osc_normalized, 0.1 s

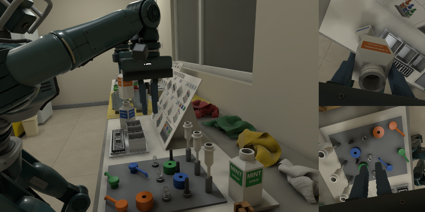R 391 -426 254, 0 -2 -100, -98 19 -1, 14. L 446 101 266, 0 0 -100, 17 -99 0, 55. Base. Camera 241 -903 392, 33 91 -26, 93 -36 -5

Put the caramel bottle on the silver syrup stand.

[0.000, 0.000, 0.000, 0.000, 0.000, 0.000, 0.75, 0.007, -0.128, -0.112, 0.002, -0.005, -0.127, 0.11, 0.000, 0.000, 0.000]
